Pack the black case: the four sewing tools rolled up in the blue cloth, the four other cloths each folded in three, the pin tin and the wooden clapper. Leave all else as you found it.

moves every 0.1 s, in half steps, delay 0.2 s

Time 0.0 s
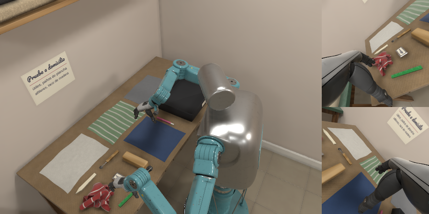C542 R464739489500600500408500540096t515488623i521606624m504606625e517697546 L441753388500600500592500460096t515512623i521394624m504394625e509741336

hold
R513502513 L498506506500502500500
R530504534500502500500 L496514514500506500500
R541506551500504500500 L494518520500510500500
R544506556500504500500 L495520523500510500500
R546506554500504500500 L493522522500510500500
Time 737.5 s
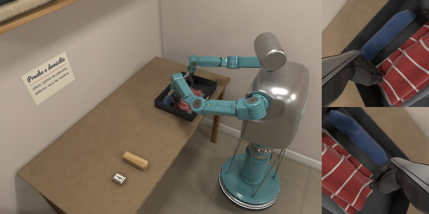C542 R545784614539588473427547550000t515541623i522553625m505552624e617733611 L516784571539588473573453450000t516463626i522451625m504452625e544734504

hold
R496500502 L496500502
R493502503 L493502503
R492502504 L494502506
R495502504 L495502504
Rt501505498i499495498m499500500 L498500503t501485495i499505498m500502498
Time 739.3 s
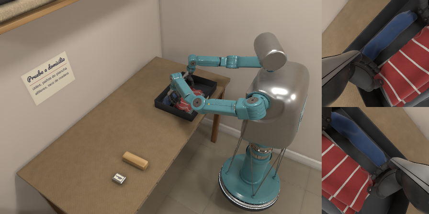C542 R544783615539588473427547550022t515529624i521565625m504565625e615732610 L515784572539588473573453450021t515471624i521435626m504435625e544733506

Ri500501500m500501500
R496498502502500504500 L498498503502500504500
R492496504504500508500i500501500m500501500 L493496507506500509500t500501500
R490492508508500513500 L487492508508500513500
R487490508512500518500 L486490507511500517500i500499500m500499500
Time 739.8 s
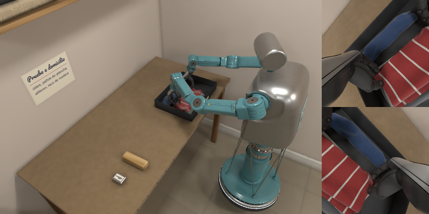C542 R543783615537589474426545551024t515527624i521566625m504566625e616732610 L514783572537589474574455449024t515472624i521434626m504433625e544733506

R487488508514500519500 L488488507514500519500
R491486506512500518500e523506523 L494486506514500519500
R496480502511500517500 L496480502511500517500
R500474500509500516500 L500476500510500514500e488502475
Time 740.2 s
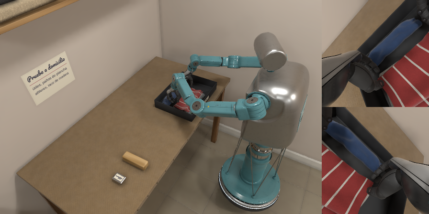C542 R540781617526595483422531554025t515527624i521567625m504567625e619734613 L511781574525595482578469446025t515473624i521433626m504432626e542736502

R503468499509502516500 L503468499510500514500
R503464499508502513500 L502462497508500513500
R503462499507500512500 L501460498507500512500
R503460499509500511500t501499500i500501500m500501500 L503460499509500511500t500501501
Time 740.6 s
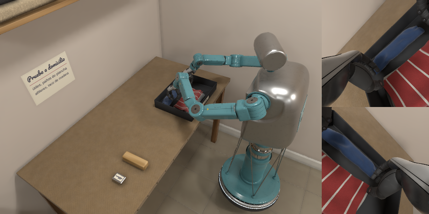C542 R540775617515598490419518556025t515527624i521567625m504567625e624734618 L511775575514598490581482444025t515473624i521433626m504432626e540737496

R506460494509500511500 L506460494508500513500
R514462490507500512500t500498500 L511462491507500512500t500501500i500499500m500499500
R522462486507500512500t500499500 L520462487507500512500
R528462483508500510500t500499500i500501500m500501500 L525462483508500510500t500501500i500499500
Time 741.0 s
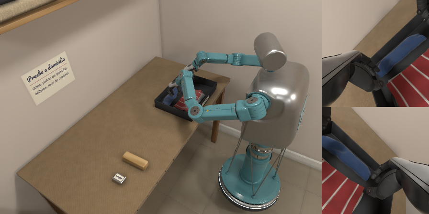C542 R541767617506600496418507557027t515526624i521568625m504568625e627734621 L512767574506600496582493443027t515474625i521433626m504432626e538736492

R532462478508500510500 L530464479508500510500
R532466478506500509500t500499500m500501500 L529466478506500509500i500499500m500499500
R525472483504500508500 L525474483504500508500
R519480486504500505500 L519480489504500505500t501501500
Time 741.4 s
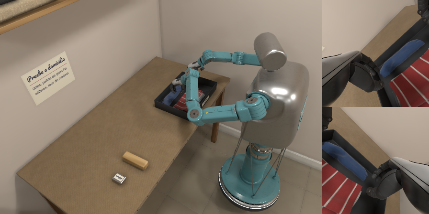C542 R546759613498600502418497557029t515525624i521569625m504569625e632734624 L517759570498600502582503443028t515475625i521432626m504431626e537737487

R512490493e507492507 L512490493
R504496498
hold
R498502499500498500500
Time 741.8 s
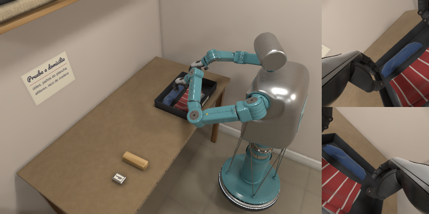C542 R550755611495600504418493557029t515525624i521569625m504569626e635733626 L520755568494600504582507443030t515476625i521431626m504431626e536737485

hold
R500500500500500500500
hold
R500500500
L497498501
hold
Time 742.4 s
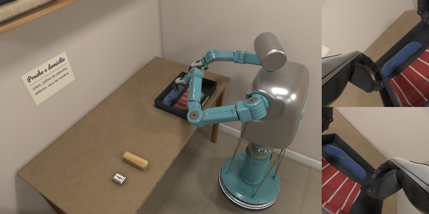C542 R549755611494600504418493557029t515525624i521569625m504569626e635733626 L520755568495600504582507443030t515476625i521431626m504431626e536737485

hold
hold
B500502500
B500506500
B500513500
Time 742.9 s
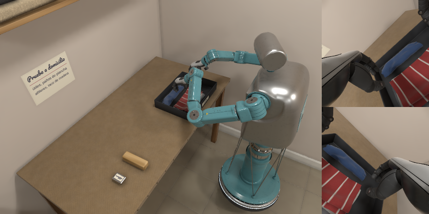C542 R550755611494600504418493557029t515525624i521569625m504569626e635733626 L520755568495600504582507443030t515476625i521431626m504431626e536737485

B501519500
B501526500
B501532500
B501537500
